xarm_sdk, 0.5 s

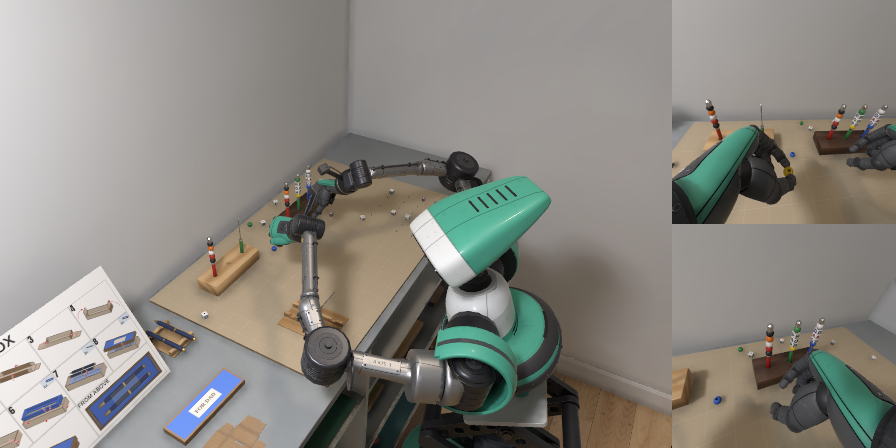R 586 -317 112, 39 27 -88, 57 -82 0, 12, tips 15 28 124, 16 65 125, 6 43 74, -10 40 66, -21 39 60. L 593 -158 142, -6 -64 -76, -100 8 1, 3, tips 16 -33 124, 16 -59 125, 7 -44 68, -10 -41 60, -21 -40 55. Base. Camera 158 1044 1092, 21 -78 -58, -97 -26 1
right.set_servo_cartesian([585.8, -317.5, 112.3, 179.9, -28.3, 34.6])
right.set_gripper_position(103)
right.move_thumb(15.2, 27.8, 124.5)
right.move_index(15.6, 65.5, 125.5)
right.move_middle(6.4, 43.4, 74.5)
right.move_ring(-9.8, 40.2, 66.4)
right.move_little(-21.3, 39.0, 60.1)
left.set_servo_cartesian([593.2, -158.4, 142.2, 179.2, -40.2, -94.3])
left.set_gripper_position(26)
left.move_thumb(15.5, -33.4, 124.4)
left.move_index(15.9, -59.1, 125.0)
left.move_middle(6.7, -43.6, 68.3)
left.move_ring(-9.6, -41.1, 60.5)
left.move_little(-21.3, -40.0, 54.8)
base.move(0.0, 0.0, 0.0)

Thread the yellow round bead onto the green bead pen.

right.set_servo_cartesian([585.6, -317.6, 112.3, 180.0, -28.3, 34.6])
right.set_gripper_position(104)
right.move_thumb(15.3, 27.8, 124.5)
right.move_index(15.4, 65.9, 125.5)
right.move_middle(6.4, 43.4, 74.7)
right.move_ring(-10.3, 40.1, 66.3)
right.move_little(-20.5, 38.7, 59.8)
left.set_servo_cartesian([701.6, -138.1, 178.2, 179.4, -39.9, -77.2])
left.set_gripper_position(0)
left.move_thumb(16.5, -41.4, 122.4)
left.move_index(16.1, -53.1, 124.0)
left.move_middle(6.7, -44.4, 64.8)
left.move_ring(-10.5, -42.1, 58.7)
left.move_little(-21.4, -41.3, 52.3)
base.move(-0.1, 0.0, 0.0)
